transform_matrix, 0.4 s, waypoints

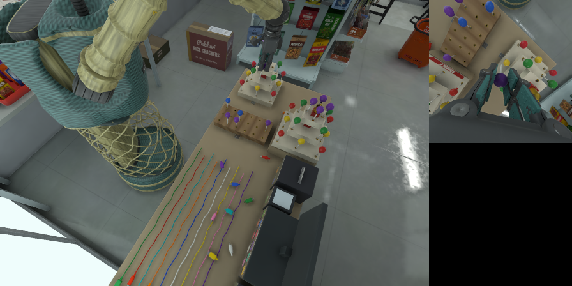R 770 -76 1080, 1 -1 -100, 18 98 -1, 23. Base. Camera 456 -845 1704, 6 51 -86, 100 -9 2
matrix: -0.984 0.178 0.013 0.770 0.177 0.984 -0.013 -0.076 -0.015 -0.011 -1.000 1.080; gripper: 0.023
base: 0.000 0.000 0.000

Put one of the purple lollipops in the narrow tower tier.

matrix: -0.905 0.425 0.027 0.792 0.425 0.905 -0.017 0.005 -0.032 -0.003 -0.999 1.127; gripper: 0.020
